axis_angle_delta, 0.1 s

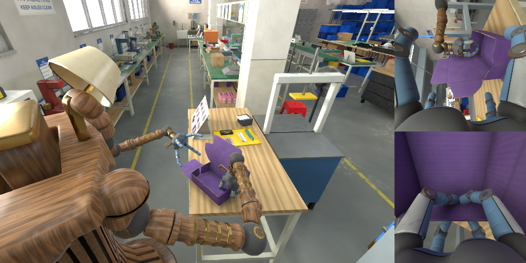R 680 -117 40, -1 2 -100, 78 -62 -2, 11, tips 0 -19 171, 15 -4 170, -3 11 173, -13 1 170. L 595 212 199, 16 -98 -10, -71 -5 -70, 195, tips 0 124 169, 122 0 171, 0 -122 171, -123 0 171. Base. Camera 65 -664 1019, 46 70 -54, 83 -55 0

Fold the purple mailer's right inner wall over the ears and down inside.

right position: 0.0 0.0 0.0; rotation: 0.97 0.00 -0.24 0.2; gripper: 0.0; thumb: -0.2 0.7 -0.4; index: -0.9 2.2 -0.6; middle: 0.3 -3.5 -3.2; ring: 2.6 -0.7 -2.2
left position: -0.5 -0.1 0.2; rotation: 0.13 0.89 0.44 3.4; thumb: 0.0 -0.3 0.2; index: -0.5 0.0 0.3; middle: 0.0 0.4 0.3; ring: 0.6 0.0 0.4
base: 0.0 0.0 0.0
